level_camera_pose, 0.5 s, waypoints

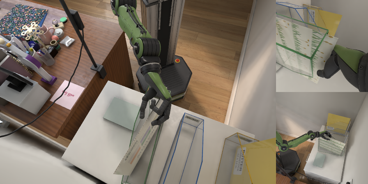R -5 499 162, -49 35 -80, 86 5 -50, 27, tips 15 26 124, 24 68 125, 7 67 125, -10 40 66. Camera 794, -7 89 45, 100 8 0
R499625290451535420586505450027t500500500i500500500m500500500r500500500

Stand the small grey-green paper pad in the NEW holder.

R500618292451536420586503449027i500500499r500500499
